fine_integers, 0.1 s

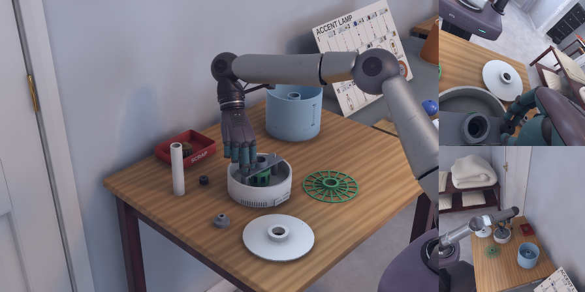R 554 114 95, 1 3 -100, -87 49 1, 17, tips 15 31 124, 24 63 125, 6 62 125, -10 40 62, -21 40 56. Base. Camera -273 967 867, 63 -59 -52, -69 -72 -2
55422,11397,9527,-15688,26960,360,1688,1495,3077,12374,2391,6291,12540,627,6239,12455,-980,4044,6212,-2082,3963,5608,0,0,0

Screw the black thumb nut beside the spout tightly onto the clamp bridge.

55347,11301,9555,-7394,30362,457,188,1617,4443,11972,2274,5493,12342,612,5644,12259,-980,4044,5913,-2093,3965,5455,5,5,0
